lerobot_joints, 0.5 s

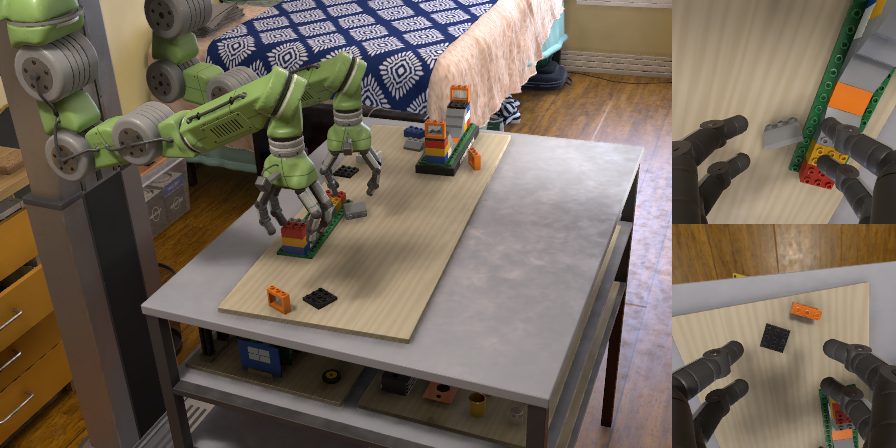R joints -1 4 91 21 114 155 -61, 550 -187 180, 0 0 -100, -100 7 0, 66, tips 19 -41 147, 18 41 147, -18 40 146, -18 -41 146. L joints -7 -15 88 38 58 -145 86, 505 146 97, 0 -1 -100, -93 -36 1, 60, tips 18 38 147, 18 -38 147, -18 -38 147, -18 38 147. Torso joints 763. Base. Camera 1242 -1357 923, -41 78 -48, 90 43 -7
{"right_j1.pos": -1.3, "right_j2.pos": 3.9, "right_j3.pos": 91.3, "right_j4.pos": 20.6, "right_j5.pos": 113.7, "right_j6.pos": 155.4, "right_j7.pos": -61.1, "right_grip.pos": 52, "right_thumb_x.pos": 18.9, "right_thumb_y.pos": -40.9, "right_thumb_z.pos": 146.6, "right_index_x.pos": 18.4, "right_index_y.pos": 40.7, "right_index_z.pos": 146.6, "right_middle_x.pos": -18.4, "right_middle_y.pos": 40.3, "right_middle_z.pos": 146.5, "right_ring_x.pos": -18.4, "right_ring_y.pos": -40.5, "right_ring_z.pos": 146.4, "left_j1.pos": -6.8, "left_j2.pos": -14.9, "left_j3.pos": 87.9, "left_j4.pos": 38.4, "left_j5.pos": 58.2, "left_j6.pos": -145.0, "left_j7.pos": 85.6, "left_grip.pos": 48, "left_thumb_x.pos": 18.5, "left_thumb_y.pos": 38.1, "left_thumb_z.pos": 146.8, "left_index_x.pos": 18.4, "left_index_y.pos": -38.0, "left_index_z.pos": 146.7, "left_middle_x.pos": -18.4, "left_middle_y.pos": -38.0, "left_middle_z.pos": 146.9, "left_ring_x.pos": -18.4, "left_ring_y.pos": 38.0, "left_ring_z.pos": 146.8, "t1.pos": 763.3, "forward.pos": 0.0, "left.pos": 0.0, "turn_left.pos": 0.0}

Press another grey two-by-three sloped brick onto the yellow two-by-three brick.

{"right_j1.pos": -1.3, "right_j2.pos": 4.0, "right_j3.pos": 91.5, "right_j4.pos": 20.3, "right_j5.pos": 113.6, "right_j6.pos": 155.5, "right_j7.pos": -61.3, "right_grip.pos": 52, "right_thumb_x.pos": 18.9, "right_thumb_y.pos": -40.9, "right_thumb_z.pos": 146.6, "right_index_x.pos": 18.4, "right_index_y.pos": 40.4, "right_index_z.pos": 146.6, "right_middle_x.pos": -18.4, "right_middle_y.pos": 40.8, "right_middle_z.pos": 146.2, "right_ring_x.pos": -18.4, "right_ring_y.pos": -39.9, "right_ring_z.pos": 147.1, "left_j1.pos": -6.1, "left_j2.pos": -13.6, "left_j3.pos": 85.9, "left_j4.pos": 37.8, "left_j5.pos": 55.5, "left_j6.pos": -142.1, "left_j7.pos": 101.8, "left_grip.pos": 48, "left_thumb_x.pos": 18.5, "left_thumb_y.pos": 38.2, "left_thumb_z.pos": 146.9, "left_index_x.pos": 18.4, "left_index_y.pos": -37.9, "left_index_z.pos": 146.9, "left_middle_x.pos": -18.4, "left_middle_y.pos": -38.4, "left_middle_z.pos": 146.9, "left_ring_x.pos": -18.4, "left_ring_y.pos": 38.5, "left_ring_z.pos": 146.9, "t1.pos": 762.2, "forward.pos": 0.2, "left.pos": 0.2, "turn_left.pos": 0.0}
